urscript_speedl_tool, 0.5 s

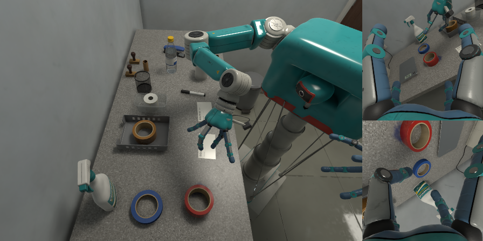R 96 546 304, -32 77 -55, -71 -58 -40, 47, tips 0 -30 123, 93 0 111, 0 30 123, -93 0 111. L 404 447 200, -97 18 15, 10 -25 96, 126, tips 0 73 123, 73 0 123, 0 -73 123, -73 0 123. Camera 768, 2 80 60, 100 -2 0

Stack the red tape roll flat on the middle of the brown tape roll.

speedl(in_tool([0.047, -0.037, 0.143, 0.39, -0.11, -0.59]), a=5) # right
rq_move(158) # right
set_thumb([0.000, 0.000, 0.000]) # right
set_index([-0.003, 0.000, 0.002]) # right
set_middle([0.000, 0.000, 0.000]) # right
set_ring([0.003, 0.000, 0.002]) # right
speedl(in_tool([0.000, -0.001, 0.000, 0.00, 0.00, 0.00]), a=5) # left
rq_move(0) # left
set_thumb([0.000, 0.000, 0.000]) # left
set_index([0.000, 0.000, 0.000]) # left
set_middle([0.000, 0.000, 0.000]) # left
set_ring([0.000, 0.000, 0.000]) # left
